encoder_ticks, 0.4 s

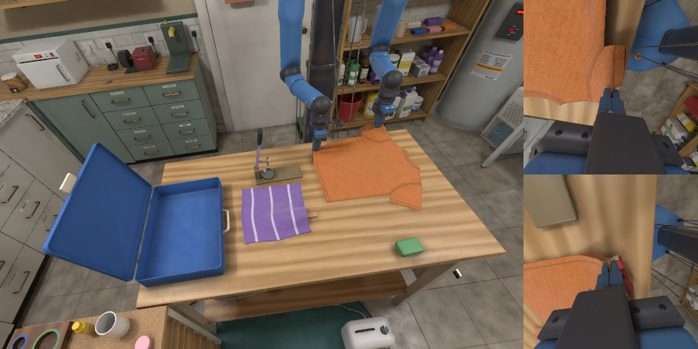R joints -10 -9 108 1 -101 100, 369 -164 64, -4 0 -100, -100 0 4, 5. L joints -15 -21 121 0 -99 -75, 300 156 79, 2 0 -100, -100 0 -2, 3. Torso joints 831. Base. Camera 1157 -458 837, -66 2 -75, 13 99 -8
1936,1949,3279,2054,893,3183,5,1872,1809,3424,2045,922,1200,3,831,0,0,2048

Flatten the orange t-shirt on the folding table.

1943,1976,3254,2059,865,3178,6,1889,1854,3430,2046,879,1182,0,831,0,0,2048
